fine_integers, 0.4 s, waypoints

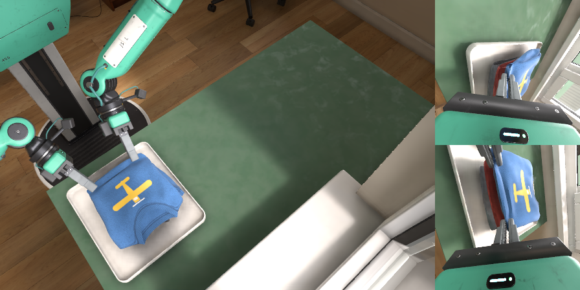R 549 -117 68, 72 23 -66, 68 -5 73, 6. L 554 13 69, 70 -21 -68, 69 -4 72, 5. Base. Camera 1025 -91 846, -38 32 -87, 69 73 -3
54855,-11677,6847,17486,18440,10137,603,55366,1284,6863,17954,15724,5498,510,0,0,0

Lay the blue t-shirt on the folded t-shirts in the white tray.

54403,-11727,6715,17539,18487,10087,693,55016,1300,6716,18041,15771,5499,0,-1,-3,0
